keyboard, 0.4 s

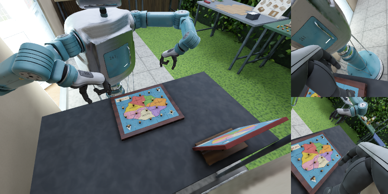R -176 368 331, 1 100 0, 84 0 54, 40, tips 16 9 124, 15 84 126, 6 44 74. L 132 498 700, 0 100 0, 92 0 -40, 39, tips 15 -10 124, 15 -84 125, 6 -44 74. Base. Camera 677, -1 75 66, 100 1 0

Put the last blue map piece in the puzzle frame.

esc
